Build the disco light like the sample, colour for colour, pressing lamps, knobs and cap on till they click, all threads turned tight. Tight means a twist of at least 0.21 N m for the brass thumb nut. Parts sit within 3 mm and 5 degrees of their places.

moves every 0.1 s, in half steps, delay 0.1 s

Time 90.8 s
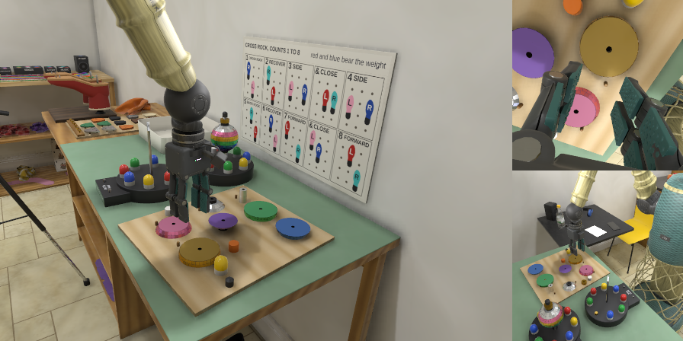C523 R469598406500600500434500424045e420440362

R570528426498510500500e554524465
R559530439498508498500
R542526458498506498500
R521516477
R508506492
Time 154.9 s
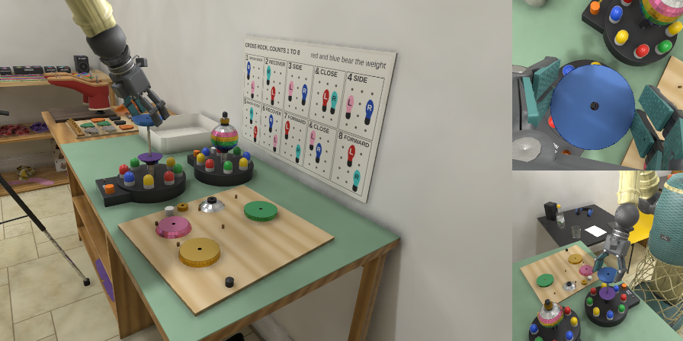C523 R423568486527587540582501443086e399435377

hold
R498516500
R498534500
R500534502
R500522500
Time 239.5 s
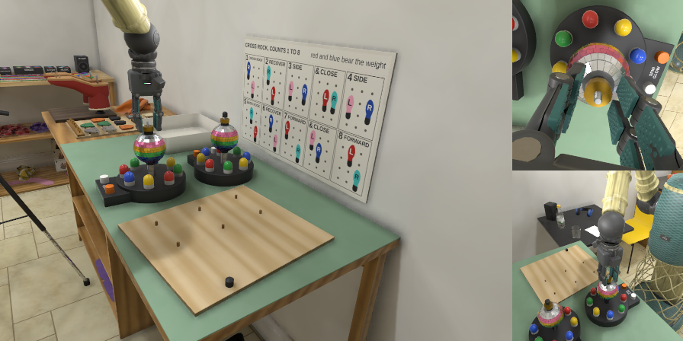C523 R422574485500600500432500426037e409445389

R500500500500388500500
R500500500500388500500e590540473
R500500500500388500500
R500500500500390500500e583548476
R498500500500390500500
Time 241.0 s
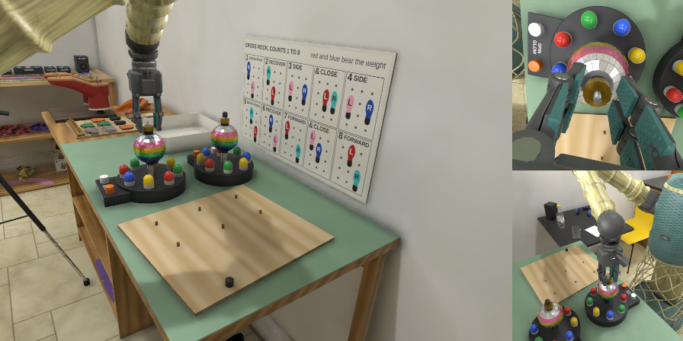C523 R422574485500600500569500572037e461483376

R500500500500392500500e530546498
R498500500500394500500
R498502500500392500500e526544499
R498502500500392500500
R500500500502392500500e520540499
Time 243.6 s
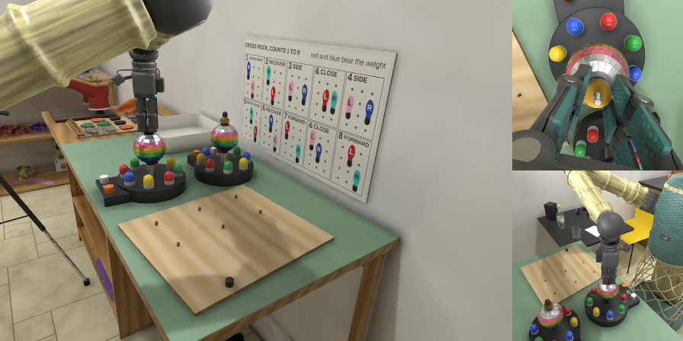C523 R422574485500600500514500599025e466492376

R500498500500608500500
R500498500500608500500e474458503
R500498500498610500500
R500498500498612500500e466454504
R500498500498612500500
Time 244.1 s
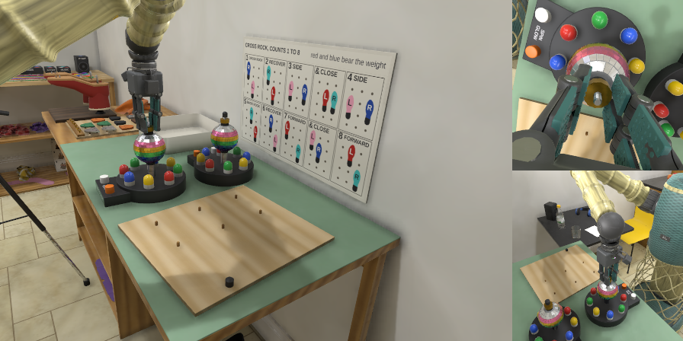C523 R422574485500600500591500541025e459480376

R500498500498612500500e460450506
R500498500498612500500
R500498500498612500500e451448509
R500498500498614498500e447448509
R500498500500614498500
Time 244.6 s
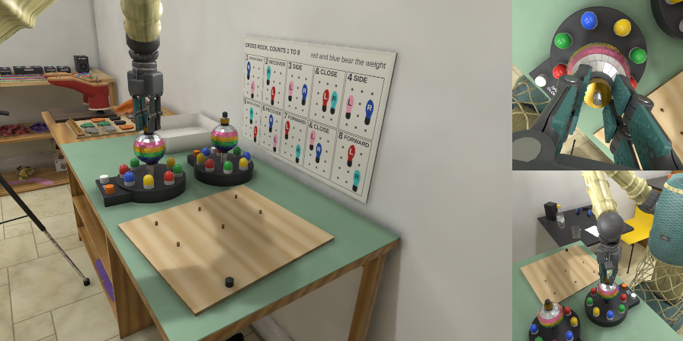C523 R422574485499600500587501451025e447467378

R500498500500612500500e435444515
R500498500498612500500e433448517
R500498500498612500500
R500498500498612498500e421450522
R500498502498612498500
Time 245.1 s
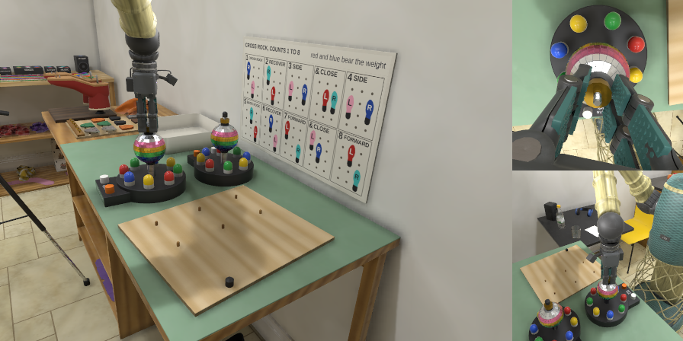C523 R422574485499600500501500400025e429453383

R500498502500612500500e413456525
R500496502500612500500e410462527
R500496502498612498500e406466531
R500496502498614498500
R500496502500612498500e402476535
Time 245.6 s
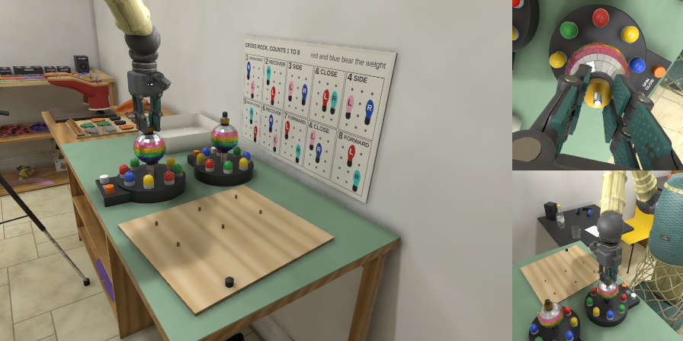C523 R422575485499600500414499449025e405444391

R500496502500602498500
R500496502500592498500
R500496502500566498500
R500496502500530498500e459498516
hold
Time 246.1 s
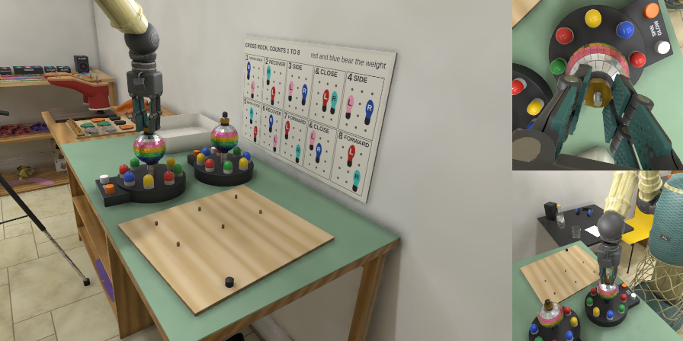C523 R422575485500600500403500525025e387441398

R502496502500500500500
R502496502500500500512
hold
hold
hold
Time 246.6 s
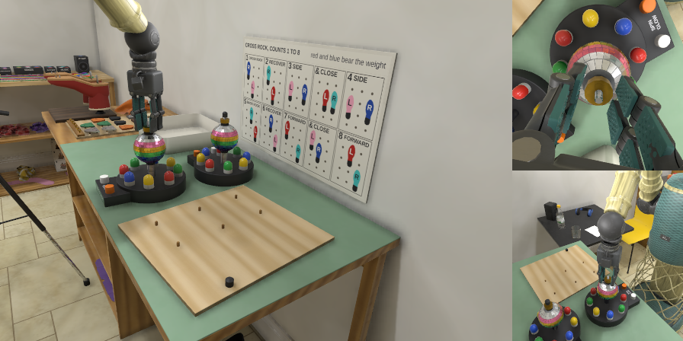C523 R422574485500600500404500527037e386441399

R498500500500498500500
R498500498500470500500
R498502498500426500500
R500502500500396500500e588510467
R502500500500388500500
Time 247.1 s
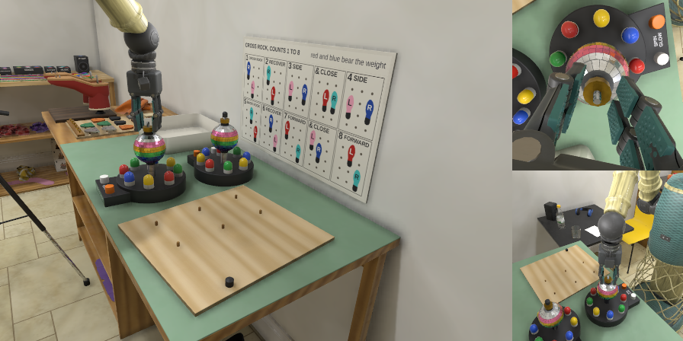C523 R422574485500600500402500481037e397442394

R500500500500388500500e598522463
R498500500500388500500
R500500500500388500500e596532469
R500500500500388500500
R500500500500388500500e588542473
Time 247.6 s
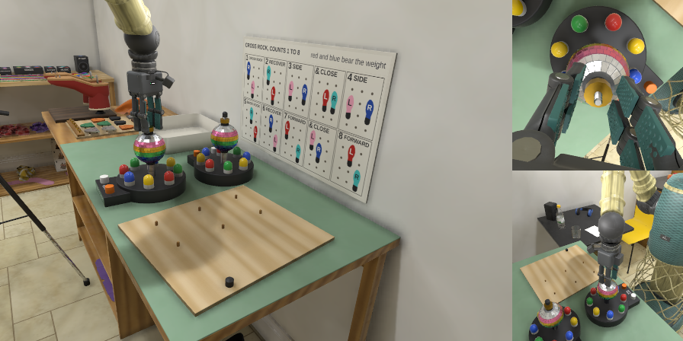C523 R422574485500600500467500405037e421449385

R498500500500388500500
R500500500500388500500e581550476
R500500500500388500500
R500502500500388500500e571554484
R498500500500388500500
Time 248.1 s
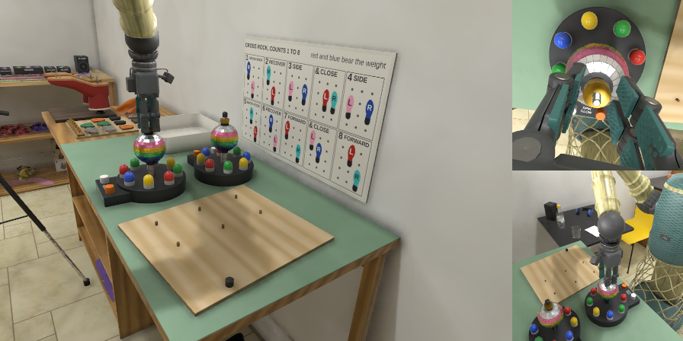C523 R422574485500600500573500432037e442462380

R498500500500390500500e561556487
R498500500500388500500
R500502500500388500500e550554493
R500500500500388500500
R498500500500388500500e542552494
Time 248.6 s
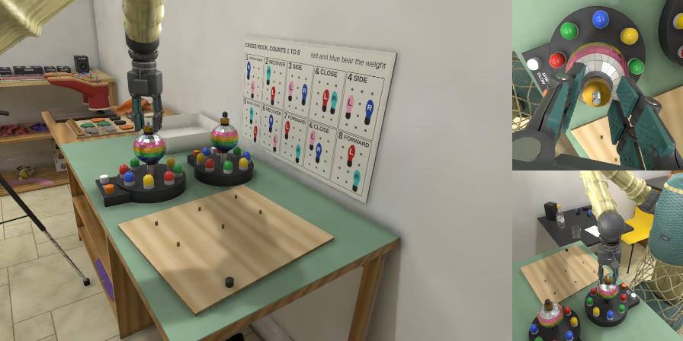C523 R422574485500600500598500519037e456476377

R498500500500388500500
R498502500500390500500e536552498
R500500500500392500500
R500502500500392500500e528546499
R498500500500394500500
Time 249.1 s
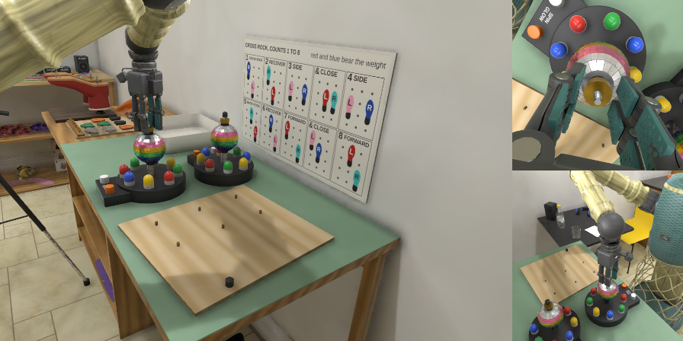C523 R422574485500600500535500594037e465489376

R498500500500394500500e522540499
R498500500502392500500
R500502500500392500500e520542501
R500500500500394500500
R500500500500392500500e518540503
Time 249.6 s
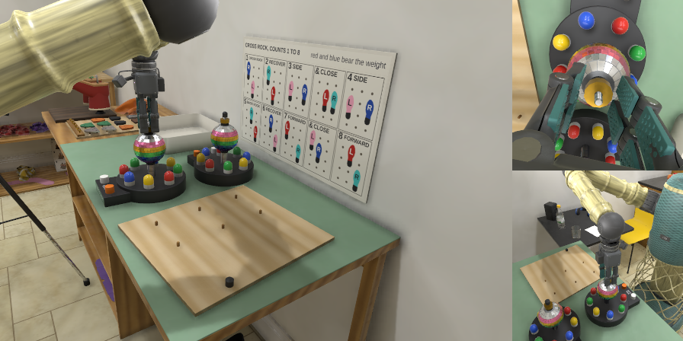C523 R422574485500600500441500581037e470499376

R498500502500392500500
R498500500500402500500e514532501
R500500500500442500500
R500500500
R498500500500498500500
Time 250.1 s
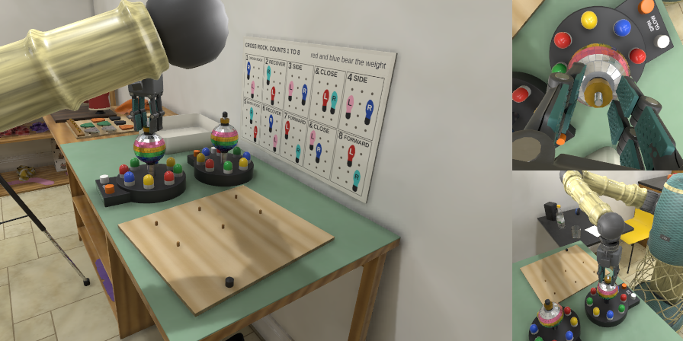C523 R422574485500600500404500527037e473506376

R498500500500500500485
hold
hold
hold
R500500500500510500500
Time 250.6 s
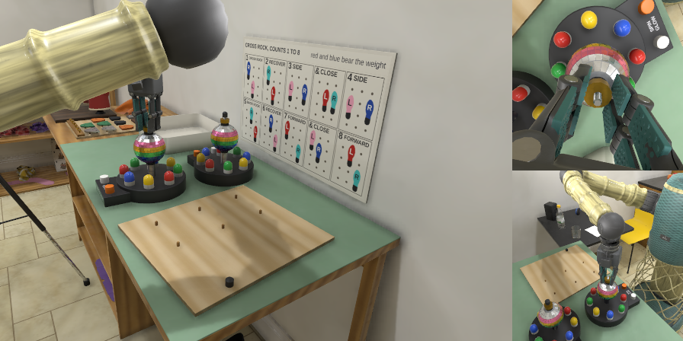C523 R422574485500600500404500528025e473506376

R500500500500548500496
R500500500500586500500e490474497
R500500500500602500500
R500500500500606500500e486468499
R500500500498606500500
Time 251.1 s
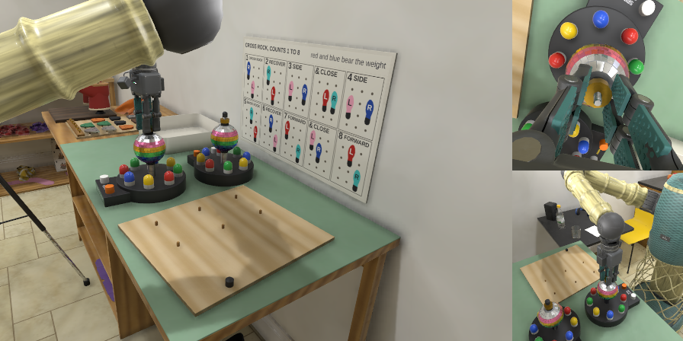C523 R422574485500600500446499584025e470499376

R500500500498606500500e482464501
R500500500498608500500
R500500500498608500500e478462501
R500500500498610500500
R500500500498610498500e474458503
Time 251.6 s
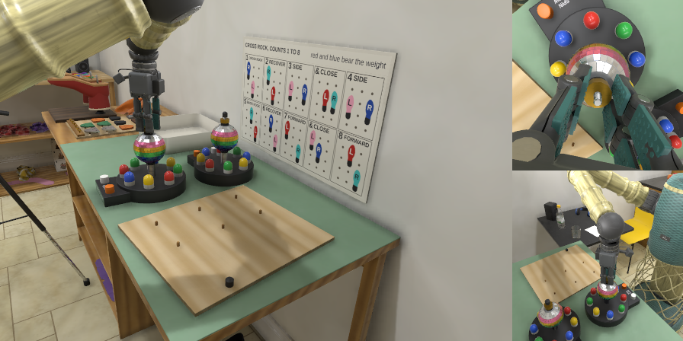C523 R422574485499600500541500591025e465489376

R500500500498610498500
R500500500498610500500e470454502
R500498500500610500500
R500498500498610500500e462452504
R500498500498610500500
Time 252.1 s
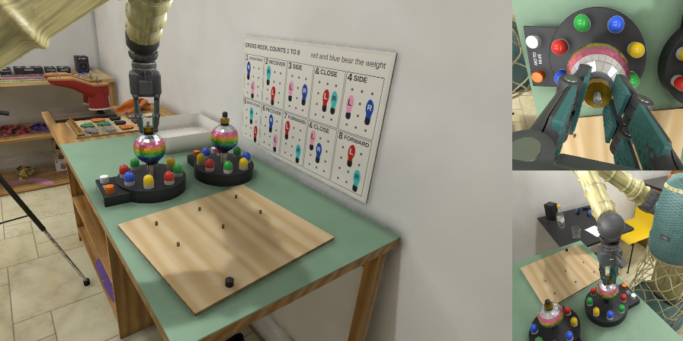C523 R422574485500600500599500512025e456476377

R500498500498610500500e456450508
R500498500500612500500
R500498500500612500500e447448511
R500498500498610500500
R500498500498610500500e437450515
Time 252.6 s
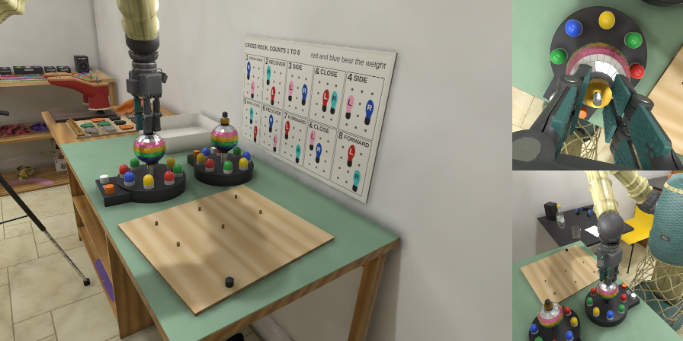C523 R422575485499600500562501422025e443463379

R500498500498610498500
R500498500498610498500e425450520
R500498500498610498500
R500498502500610500500e419456524
R500498502500610500500e417460526
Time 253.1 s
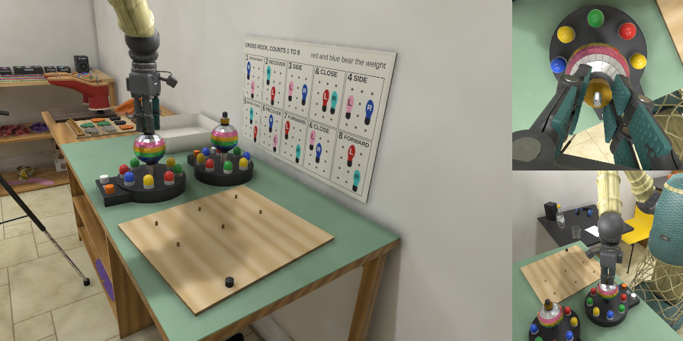C523 R422575485499600500465500406025e423450385

R500498502498610498500e412464529
R500498502498610498500
R500498502500610498500e404472533
R500498502500610498500
R500498502500608500500e404484535
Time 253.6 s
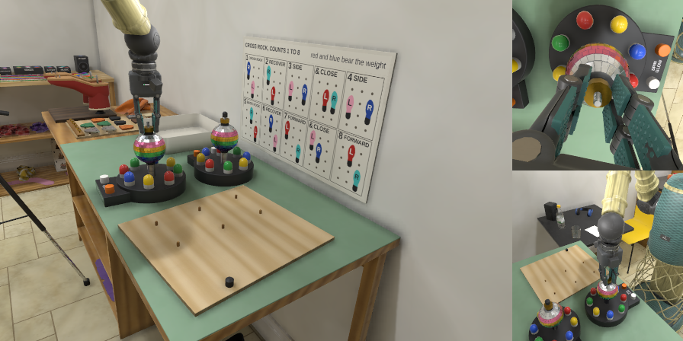C523 R422575485500600500400500490026e399443393

R500498502500574500500
R500498502500532498500
R500498502500508498494
hold
hold
hold
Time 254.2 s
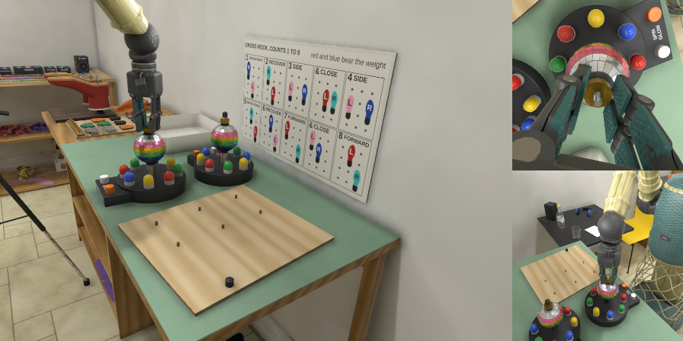C523 R422575485500600500401500513027e391442397

R500498502500520500490e463498514
R500498502500534500500e443498523
R500498502500526498500
R500498502500512498500
hold
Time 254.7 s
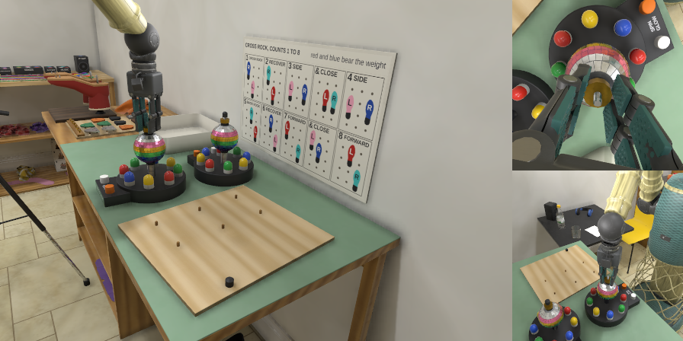C523 R422575485500600500404500527027e384441400

hold
R500498502500504500515
hold
hold
hold
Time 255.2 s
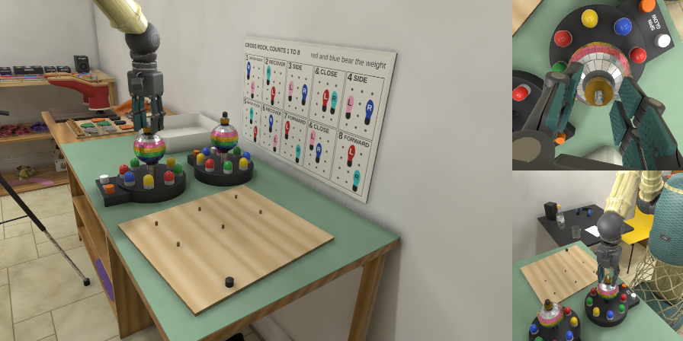C523 R422574485500600500404500529042e384441400

R498484498
R500458498
R505434490500496500500
R513420479500488500500e503472446
R526428459500478500500e522470431
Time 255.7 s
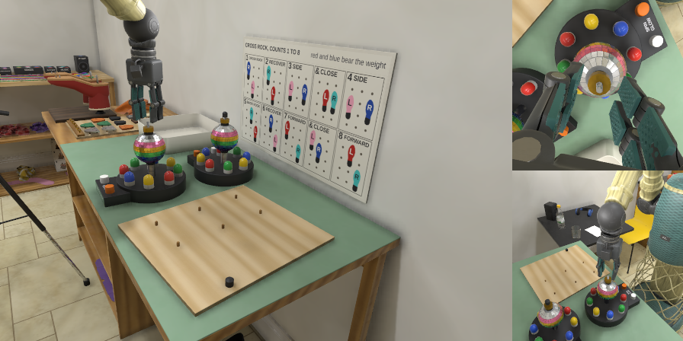C523 R423562483500600500403500525042e382437392

R541456440500470500500e540476428
R550492425500464500500e554484431
R554518419498464500500e563492435
R555534415498464500500e567498439
R557540415500464500500e567502441
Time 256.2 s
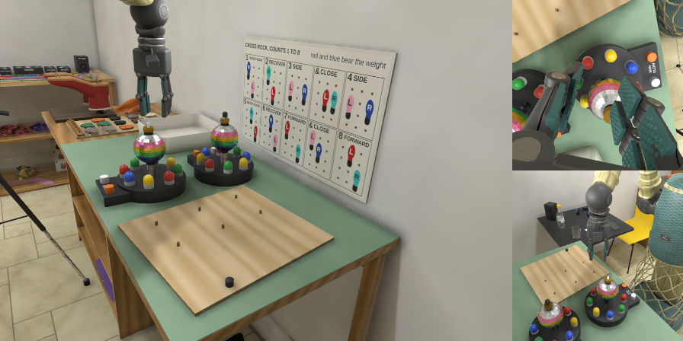C523 R436560463500600500400500494042e396433374

R557542415500464500497e567506441
R554542417498464498500e565510441
R554544417498466498496e563514439
R554542417500466500500e561516439
R555542415500464500500e561518437
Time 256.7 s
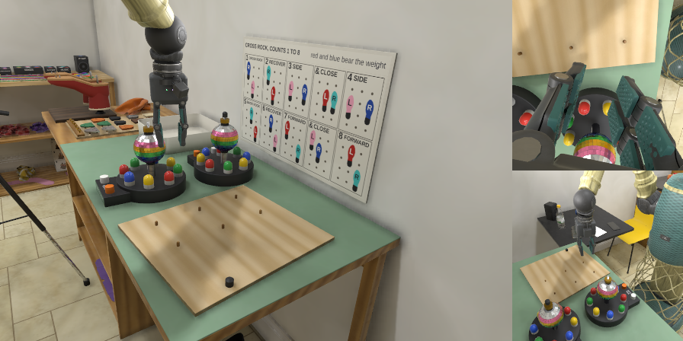C523 R452573438499600501409500459038e414436357

R555542415498464498500e559520437
R554542417498466498497e557524435
R554542417498466500500
R555542415500464500500
R555542415500464498500e550530429
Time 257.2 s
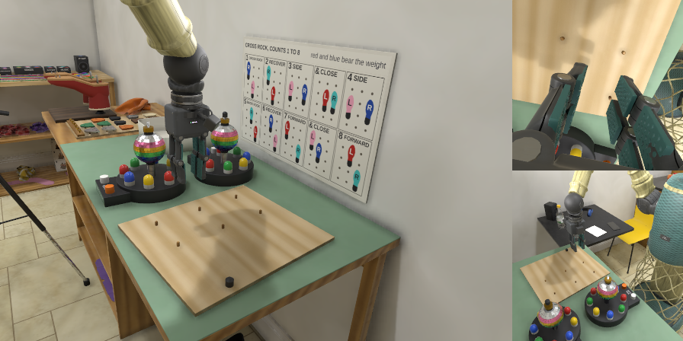C523 R465583417499600501425500433035e430443338

R555540415498464498500e548534426
R554540417498464498500e546538428
R554542417498466500500e542540428
R554542417498466500500e538542426
R554544419498464498500e536544428
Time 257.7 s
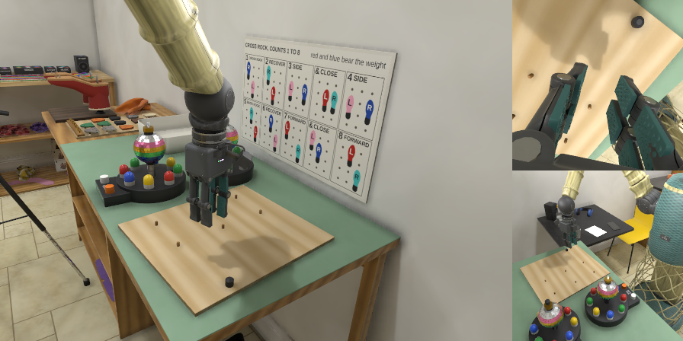C523 R480595395499600500451500413035e442454317

R552550423500464498500e536546434
R543548436500470498500e529542449
R528536455498478498500e520530469
R515520477498488498500
R504506492
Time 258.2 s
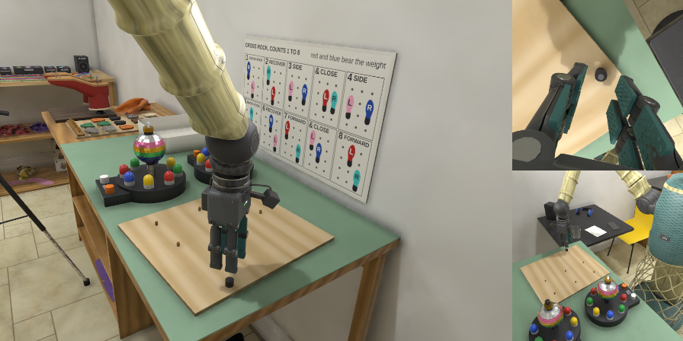C523 R489606380500600500474500403035e449464304

hold
R500498500
hold
hold
R500520502
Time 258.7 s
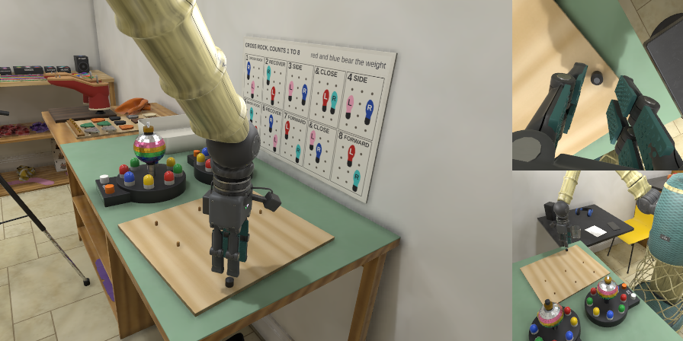C523 R490606379500600500474500403035e449464304

R500542502
R502550500e525520523
R500540500e521520515
R498526500
R498514500
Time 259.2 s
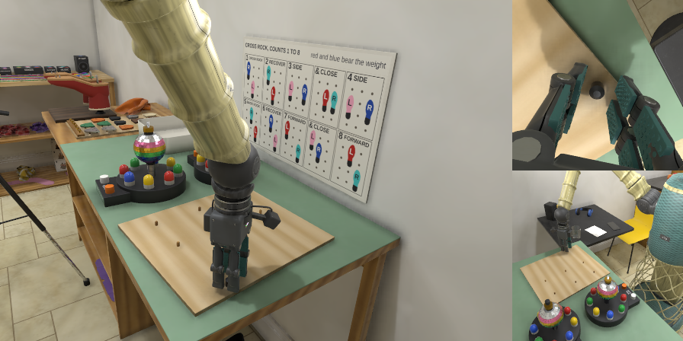C523 R490616379500600500474500404035e454468309

hold
hold
R500500500500500500465
hold
hold
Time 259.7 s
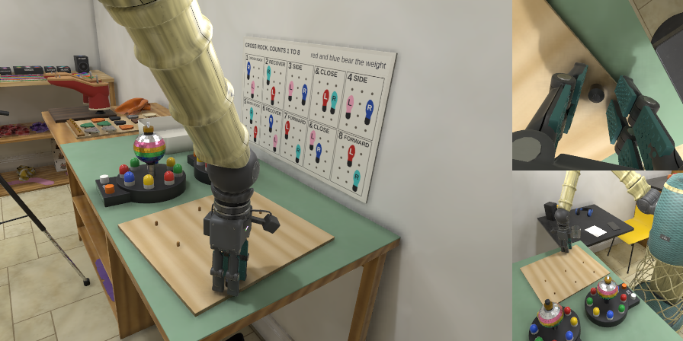C523 R490617380500600500474500404012e455468310

hold
hold
hold
R498496502
R496484506
R491468512
